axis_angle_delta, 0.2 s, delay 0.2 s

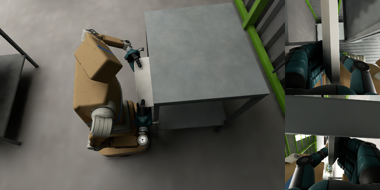R 261 -9 755, 12 99 0, 4 -1 -100, 25, tips 0 -22 180, 43 28 183, 14 28 183, -14 28 183, -43 28 183. L 270 322 753, 35 -94 2, -4 1 100, 24, tips 0 23 180, 43 -27 183, 14 -27 183, -14 -27 183, -43 -27 183. Camera 275 -513 1951, -1 43 -90, 99 -12 -7

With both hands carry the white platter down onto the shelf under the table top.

right position: 0.0 0.0 -3.4; rotation: -0.09 -1.00 0.01 1.8; gripper: 0.9; thumb: 0.0 1.8 -0.6; index: 0.0 -1.3 -0.4; middle: 0.0 -1.3 -0.4; ring: 0.0 -1.3 -0.4; little: 0.0 -1.2 -0.3
left position: 0.0 -0.1 -3.5; rotation: 0.37 -0.92 0.15 1.4; gripper: 0.9; thumb: 0.0 -1.6 -0.5; index: 0.0 1.1 -0.4; middle: 0.0 1.2 -0.4; ring: 0.0 1.2 -0.4; little: 0.0 1.2 -0.4
